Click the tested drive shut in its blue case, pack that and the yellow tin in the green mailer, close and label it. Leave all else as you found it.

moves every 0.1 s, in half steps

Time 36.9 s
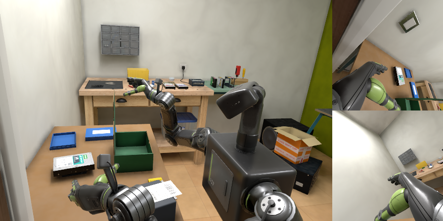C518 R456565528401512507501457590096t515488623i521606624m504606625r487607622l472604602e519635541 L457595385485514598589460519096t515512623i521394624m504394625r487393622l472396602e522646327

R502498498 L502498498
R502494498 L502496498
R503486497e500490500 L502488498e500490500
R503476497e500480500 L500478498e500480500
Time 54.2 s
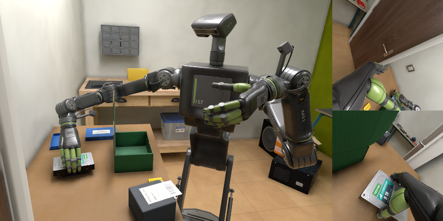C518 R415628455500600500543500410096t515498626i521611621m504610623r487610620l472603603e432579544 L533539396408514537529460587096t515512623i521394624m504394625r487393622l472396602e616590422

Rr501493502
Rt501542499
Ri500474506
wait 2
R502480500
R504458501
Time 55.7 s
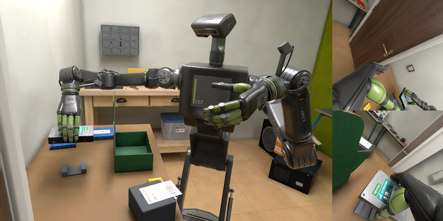C518 R420591447495600496530497405096t516497625i521611621m504609624r487609620l472603603e428562542 L533539396408514537529460587096t515512623i521394624m504394625r487393622l472396602e616590422

R533432456486516507500t498543499r501492502e495514466
R530446458488514506500e497526460
R524462465491512504500
R521470472493510503500
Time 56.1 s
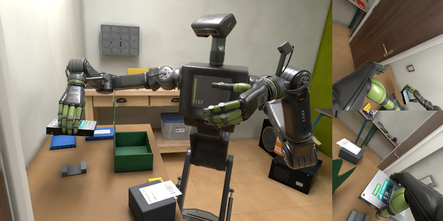C518 R425581438491599490520492402096t515497625i521611621m504609624r488609620l472603603e427565535 L533539396408514537529460587096t515512623i521394624m504394625r487393622l472396602e616590422

R513482487496504501500
R507488497
R503492503498500502500
hold
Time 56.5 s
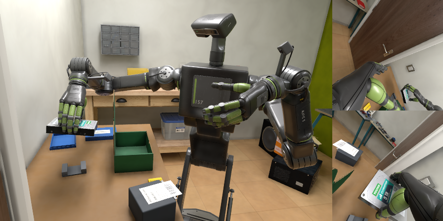C518 R426580437491599488519490402096t515497625i521611621m504609624r488609620l472603603e427567533 L533539396408514537529460587096t515512623i521394624m504394625r487393622l472396602e616590422

hold
B500500499
Rt497544499i500475506 B498499493
B493497482
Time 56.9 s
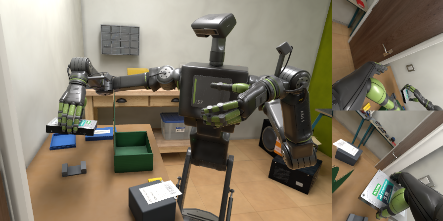C518 R425580438490599488518490402096t514497625i521611621m504609624r488609620l472603603e427567534 L531540396409514538530459586096t515512623i521394624m504394625r487393622l472396602e615590422

B487496468
B483494455
R502492511t500545499i500476506m500485502 B479493444
B476492436
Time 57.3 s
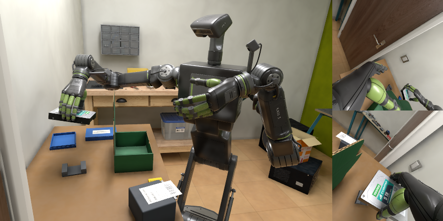C518 R415580468489599490504490401096t513496625i522610621m504609624r488609620l472603603e430566559 L514539411415514551542460581096t515512623i521394624m504394625r487393622l472396602e602590423

B473492430
B472491427
Rt502545499 B471491424
B472491426
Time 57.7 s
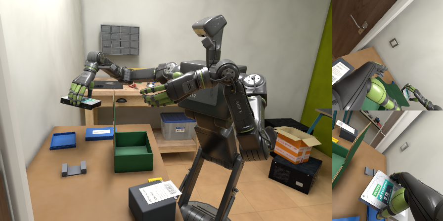C518 R408580514487599492481490402096t514496625i522611621m504609624r488609620l472603603e443566599 L492539437429514569559460570096t515512623i521394624m504394625r487393622l472396602e581590428

B473492429
B475492435
B478493443
B482494454
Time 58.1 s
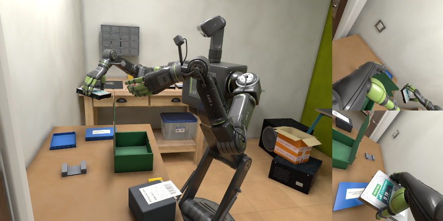C518 R411580554486599495463490407096t515496625i522611621m504609624r488609620l472603603e462567631 L479539462443514581571460558096t515512623i521394624m504394625r487393622l472396602e564590437

B487495465
B492497478
B497499491
Rt501545499i499476506r500492502
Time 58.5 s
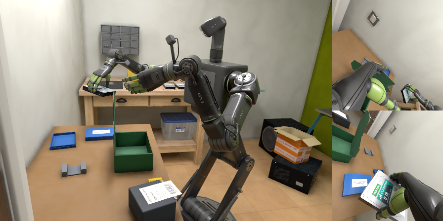C518 R413580565485599496458490410096t515496625i522611621m504609624r488609620l472603603e470567642 L475539470447514584574460553096t515512623i521394624m504394625r487393622l472396602e558590442

hold
hold
hold
hold
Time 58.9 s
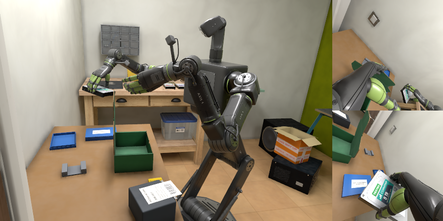C518 R413580564485599496458490410096t515496625i521611621m504609624r488609620l472603603e470567642 L475539469447514584574460554096t515512623i521394624m504394625r487393622l472396602e558590441

hold
hold
hold
hold
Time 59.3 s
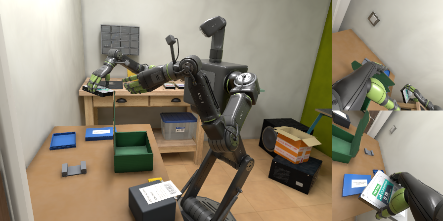C518 R413580564485599496458490410096t515496625i521611621m504609624r488609620l472603603e470567642 L475539469447514584574460553096t515512623i521394624m504394625r487393622l472396602e558590441

R500488482498506500500
R495480460496512499500
R488478436494518499500
R479484419494522499500
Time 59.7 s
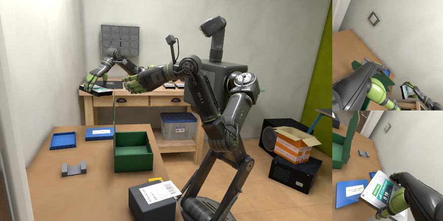C518 R410578554487599494449488415096t515496625i521611621m504609624r488609621l472603603e465571634 L475539469447514584574460554096t515512623i521394624m504394625r487393622l472396602e558590442

R469500411492526500500
R462516413492530500500
R455532426492530500500
R451544437494530501500
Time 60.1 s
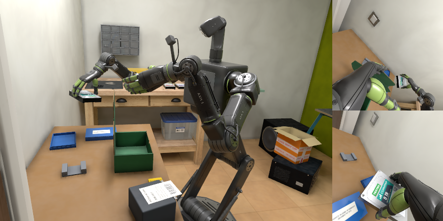C518 R400584537486599492432485429096t515496625i521611621m504609624r488609620l472603603e458577616 L475539469447514584574460554096t515512623i521394624m504394625r487393622l472396602e558590441

R446558447494530501500
R445564455496530499500
R442570464500528492500i499476505m501486501r500491502
R441570470504528484500
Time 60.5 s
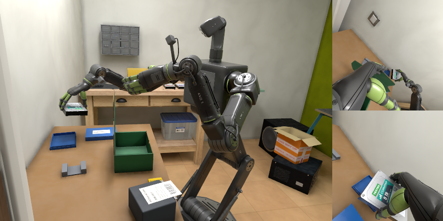C518 R388599527491599494417489445096t515496625i521611621m504609624r487608621l472603603e456582602 L475539469447514584574460554096t515512623i521394624m504394625r487393622l472396602e558590442

R442570476506526485500
R449566480507522487500
R459558489506520491500
R469548493505516495500
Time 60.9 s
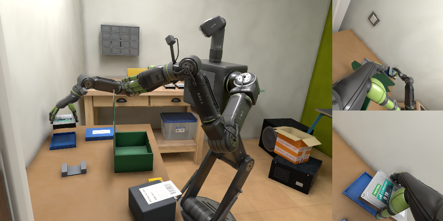C518 R377614523500600499409500459096t515496625i521610621m504609624r487608621l472603603e455581587 L475539469447514584574460554096t515512623i521394624m504394625r487393622l472396602e558590441

R478538497504514501500
R488528499502510502500
R496514501
R500500502502502502500
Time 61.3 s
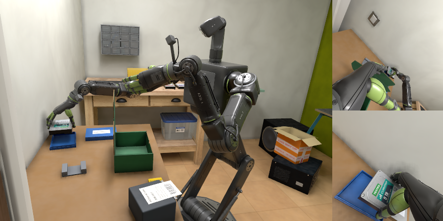C518 R374620523500600500406500465096t515496625i521610621m504609624r487608621l472603603e455581581 L475539469447514584574460554096t515512623i521394624m504394625r487393622l472396602e558590441

hold
hold
hold
hold
R514500485500498500500t499546498i500478505r501491502
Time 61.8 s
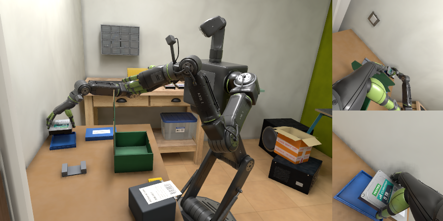C518 R374620523500600501406500465096t515496625i521610621m504609624r487608621l472603603e455581581 L475539469447514584574460554096t515512623i521394624m504394625r487393622l472396602e558590441

R522508468
R526512459500496500500
R525512463500496500500
R521516472
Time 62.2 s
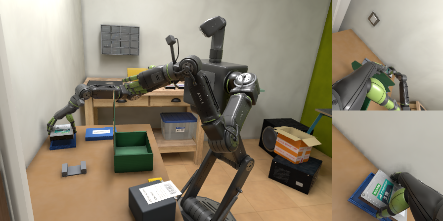C518 R379625514500600501407501462096t515497625i521611621m504609624r488609620l472603603e457583577 L475539469447514584574460553096t515512623i521394624m504394625r487393622l472396602e558590441

R512518484
R507520495
R504520501
R503518503
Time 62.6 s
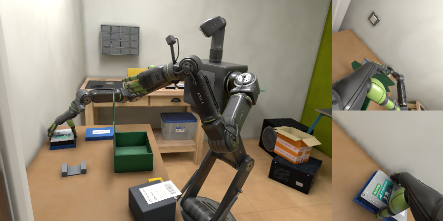C518 R380630513500600501407501462096t515497625i521611621m504609624r488609620l472603603e458585575 L475539469447514584574460553096t515512623i521394624m504394625r487393622l472396602e558590441

R504514501
R504508501
R502506500500500500500
R502506500
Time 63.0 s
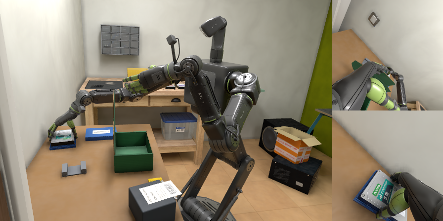C518 R380631513501600500407501462096t515497625i521611621m504609624r488609620l472603603e458585574 L476539469447514584574460553096t515512623i521394624m504394625r487393622l472396602e558590442

hold
R503510503t499534501i500483505m500490501r501493502
Rt500511502i500495502m500497501r500498501
Rt500499500i500501499m500501499r500501499l500501500
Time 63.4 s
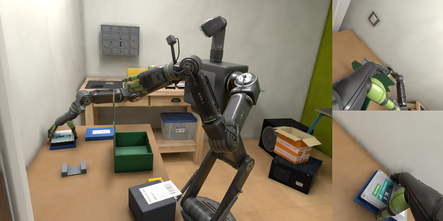C518 R380631513500600500407500462096t515494625i521611621m504610624r488609620l472603603e458585574 L476539469447514584574460553096t515512623i521394624m504394625r487393622l472396602e558590442

Rt500498500i500503498m500503498r500503498l500503498
R503506503t500497499i500506496m500505497r500505497l500504497
Rt498484492i500511492m500511493r500510494l500509493
Rt499482490i500506496m500510493r500505497
